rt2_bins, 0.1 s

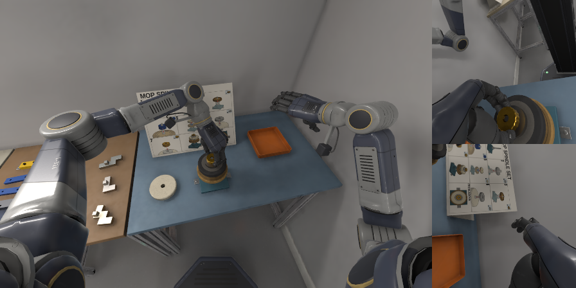R 561 -278 260, 59 -20 -78, 54 82 20, 96, tips 15 -36 106, 21 130 107, 4 130 108, -13 131 104, -31 125 83. L 464 12 154, 1 1 -100, 73 69 1, 32, tips 12 -22 124, 24 -70 125, 6 -69 125, -10 -40 60, -21 -40 54. Base. Head 0 49. Camera 113 -2 636, 66 0 -75, 0 -100 0

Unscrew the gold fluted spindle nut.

0 128 128 128 128 128 128 0 128 128 128 128 128 128 128 128 128 128 128 128 128 128 128 128 128 128 128 128 167 210 128 132 130 128 127 129 128 126 129 128 128 128 128 128 128 128 128 128 128 128
